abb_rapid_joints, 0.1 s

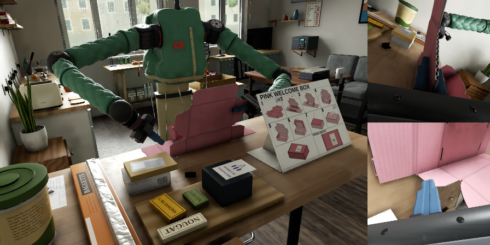R joints 71 66 -90 93 124 -56 -12, 768 -387 76, 5 67 -74, -38 70 61, 0. L joints 49 35 -64 94 -35 36 -72, 788 -50 166, 6 -100 -1, -96 -6 26, 2. Torso joints 841. Base. Camera 1709 -648 526, -87 34 -36, 38 92 -5
T_ROB_R: MoveAbsJ [71.5,65.7,-90.2,92.9,124.5,-55.7,-12.2], vmax, fine, tool0;
T_ROB_R: g_MoveTo 0.0;
T_ROB_L: MoveAbsJ [49.2,35.4,-64.1,94.5,-35.3,35.7,-71.7], vmax, fine, tool0;
T_ROB_L: g_MoveTo 2.4;
Set_torso [840.7];
Set_base [0.0,0.0,0.0];

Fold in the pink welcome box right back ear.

T_ROB_R: MoveAbsJ [69.5,64.2,-90.1,89.4,131.4,-48.5,-0.8], vmax, fine, tool0;
T_ROB_R: g_MoveTo 0.1;
T_ROB_L: MoveAbsJ [48.3,35.1,-63.9,94.0,-35.3,36.2,-72.8], vmax, fine, tool0;
T_ROB_L: g_MoveTo 0.0;
Set_base [0.1,0.0,0.0];
